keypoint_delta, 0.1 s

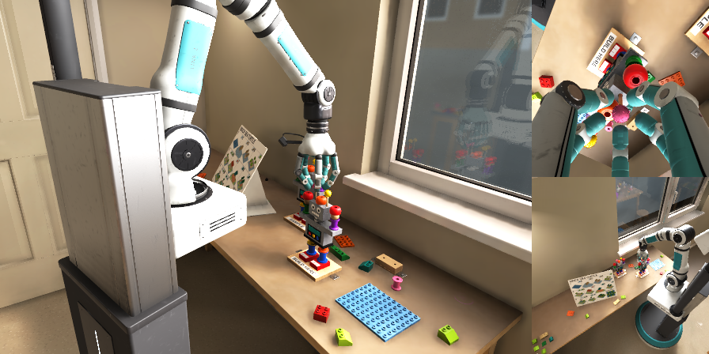R 147 369 932, 3 100 -6, 96 -1 27, 33, tips 0 -25 147, 23 -8 146, 14 20 146, -14 20 147, -23 -8 146. Base. Camera 619, 0 35 94, 100 -1 0

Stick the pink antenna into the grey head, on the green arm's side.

R497473493491500492511500515t500492500i507498500m505506500r495507500l493498500 B500500500
